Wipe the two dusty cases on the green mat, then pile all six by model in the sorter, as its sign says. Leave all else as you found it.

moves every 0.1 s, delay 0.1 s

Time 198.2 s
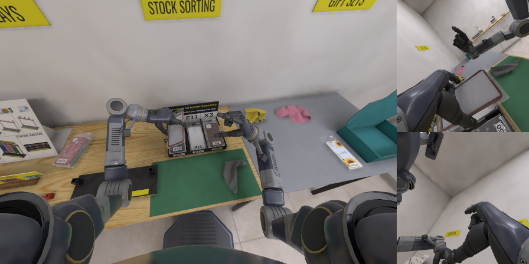C553 R518596328400500500500400500071t515488623i515605624m506543574r490540566l479539560e564634257 L475621343549587505413549491059t515504624i515404626m506455563r490458556l478458551e430626276 E500553

L507489489501502483500
L508489490501502483500
L509490490501501484500
L509490489501501484500
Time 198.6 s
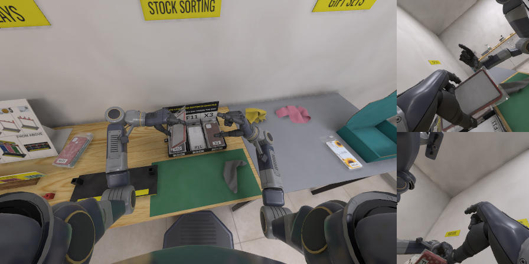C553 R518596328400500500500400500071t515488623i515605624m506543574r490540566l479539560e564634257 L478616340567574505426567494059t515504624i515404626m506455563r490458556l478458551e433629271 E500553

L509490489501502484500
L509490490501502483500
L509491490501502483500
L509491489501502484500
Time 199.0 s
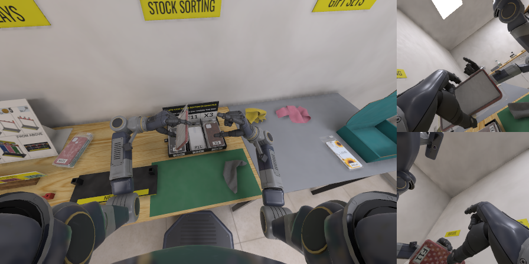C553 R518596328400500500500400500071t515488623i515605624m506543574r490540566l479539560e564634257 L484610335585552505448585497059t515504624i515404626m506455563r490458556l478458551e437631266 E500553

L511490488501502484500
L512489488501502483500
L512489488501502483500
L512488488500501484500
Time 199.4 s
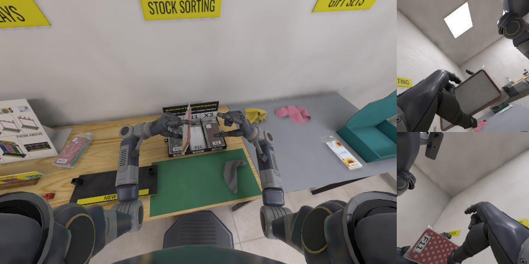C553 R518596328400500500500400500071t515488623i515605624m506543574r490540566l479539560e564634257 L489605330595530503470595499059t515504624i515405626m506455563r490458556l478458551e441633260 E500553

L513487486500501484500
L514485485500502484500
L514486486500502487500
L511489489500501490500
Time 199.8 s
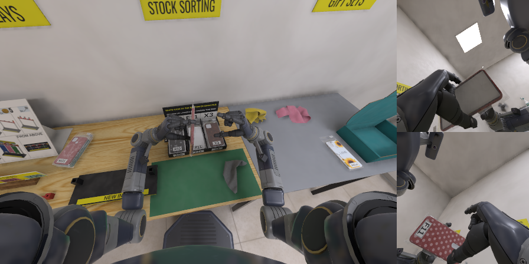C553 R518596328400500500500400500071t515488623i515605624m506543574r490540566l479539560e564634257 L495598325600507500493600500059t515504624i515405626m506455563r490458556l478458551e444635254 E500553

L506494493
L502498497
hold
hold
hold
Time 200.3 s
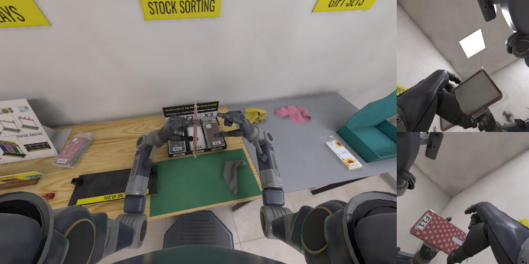C553 R518596328400500500500400500071t515488623i515605624m506543574r490540566l479539560e564634257 L497596323600500500500600500059t515504624i515405626m506455563r490458556l478458551e445635252 E500553

hold
hold
hold
Lt499490501i501508501r500499499
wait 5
Lt501491501
hold
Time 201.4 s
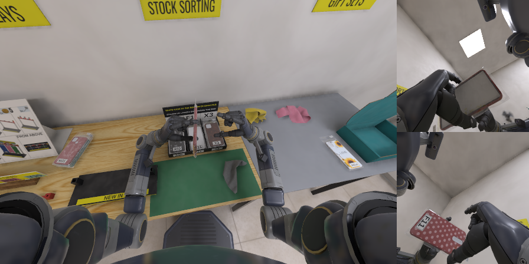C553 R518596328400500500500400500071t515488623i515605624m506543574r490540566l479539560e564634257 L497596323600500500500600500059t514504624i516404625m506455563r490457556l478458551e445635252 E500553

hold
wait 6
Lt501491502i499508501
hold
hold
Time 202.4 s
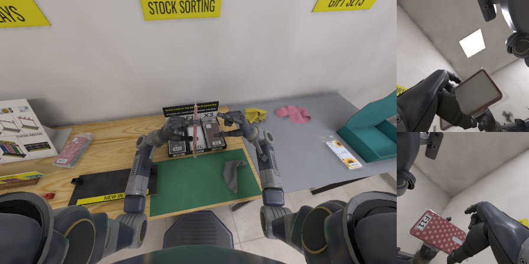C553 R518596328400500500500400500071t515488623i515605624m506543574r490540566l479539560e564634257 L497596323600500500500600500059t515504624i516404625m506455563r490457556l478458551e445635252 E500553

hold
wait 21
Lt499491501i501508501
hold
hold
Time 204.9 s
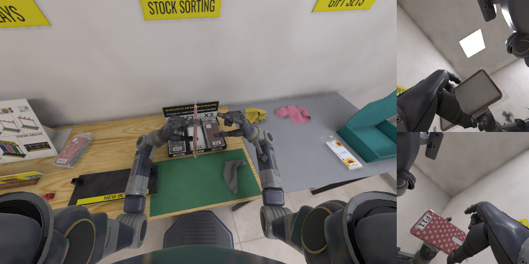C553 R518596328400500500500400500071t515488623i515605624m506543574r490540566l479539560e564634257 L497596323600500500500600500059t515504625i515404625m506455563r490457556l478458551e445635252 E500553

R492500499
R483500499
R476500498
R472500498
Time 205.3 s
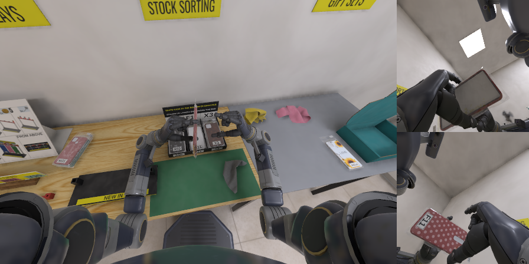C553 R516596328400500500500400500071t515488623i515605624m506543574r490540566l479539560e564634257 L497596323600500500500600500059t514504624i515404625m506455563r490457556l478458551e445635252 E500553

R473501498
R477501499
R483500499
R489499499
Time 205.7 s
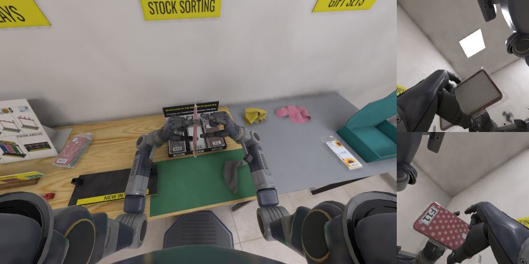C553 R504596328400500500500400500071t515488623i515605624m506543574r490540566l479539560e562634257 L497596323600500500500600500059t514504624i515404625m506455563r490457556l478458551e445635252 E500553

R491499499
R492499499 Lt501491501
R495499499
hold
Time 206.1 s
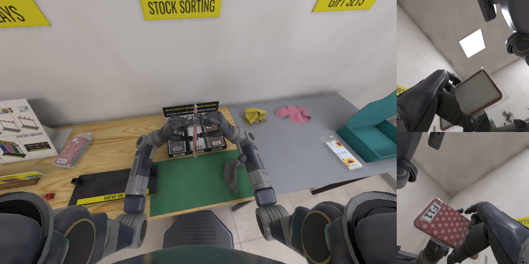C553 R499596328400500500500400500071t515488623i515605624m506543574r490540566l479539560e562634257 L497596323600500500500600500059t514504624i515404625m506455563r490457556l478458551e445635252 E500553

hold
Rt500509502i500491502
Ri500489502
Rt500508501
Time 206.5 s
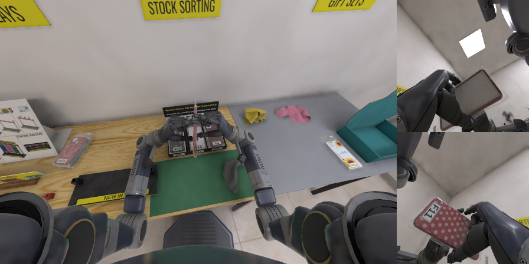C553 R499596328400500500500400500064t515493624i515600625m506543574r490540566l479539560e562634257 L497596323600500500500600500059t515504624i515404625m506455563r490457556l478458551e445635252 E500553

Rt499500500i500495500
Rt500504501i500497501
Rt500509502i500493502m500500497r500500497l500500498
Rt500511502i500492502
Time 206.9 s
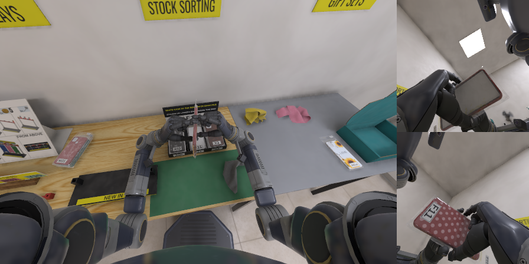C553 R499596328400500500500400500060t515494624i515596626m506543574r490540566l479539560e562634257 L497596323600500500500600500059t515504624i515404625m506455563r490457556l478458551e445635252 E500553

Ri500492501m500500497r500500497l501500497
Rm500500497r500500497
Rm500500497r500500497l501501497
Rt500509501m500500497r500500497
